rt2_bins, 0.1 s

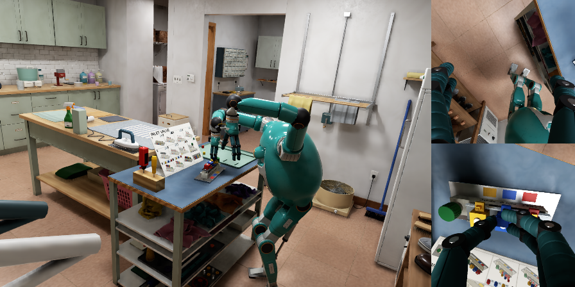R 434 -43 959, -3 -14 -99, 27 95 -14, 8, tips 0 -17 148, 12 6 144, -12 12 146. L 398 425 1156, 0 0 -100, 35 -94 0, 126, tips 0 75 145, 12 -74 147, -12 -74 147. Base. Camera 553 1732 1597, -6 -95 -29, -100 4 7

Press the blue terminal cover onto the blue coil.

0 128 128 128 128 128 128 255 128 128 128 128 128 128 128 128 128 128 128 128 128 128 128 0 128 128 128 128 128 128 128 128 128 128 128 128
